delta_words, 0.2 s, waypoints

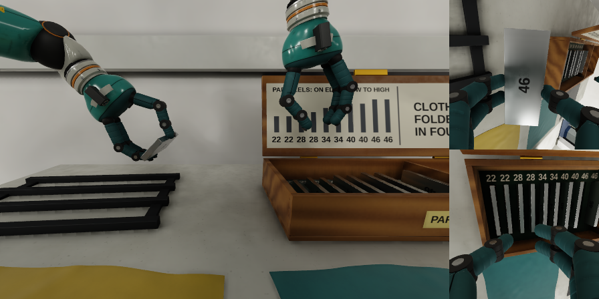R 162 15 325, 22 97 0, 97 -22 1, 26, tips 0 -22 145, 12 21 147, -12 21 147. L -128 62 354, 70 71 3, 71 -70 3, 39, tips 0 28 145, 12 -29 147, -12 -29 146. Base. Head 0 12. Camera 184, 0 21 98, 100 0 0

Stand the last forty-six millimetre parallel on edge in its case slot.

R left 42 up 8 near 2 tipleft 1 open 1t500500500i500500500m500500500 L right 13 up 5 near 12 tipaway 1 cw 1 tipright 9 close 15t500467486i500528491m500528490 B500500500 E501500
